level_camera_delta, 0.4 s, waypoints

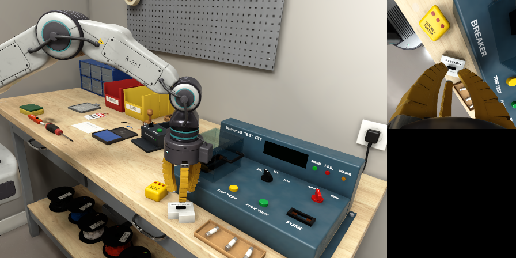R -8 396 594, 0 100 0, 80 0 60, 26. Camera 463, 2 36 93, 100 -5 0

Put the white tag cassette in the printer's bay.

R501539500500500500499
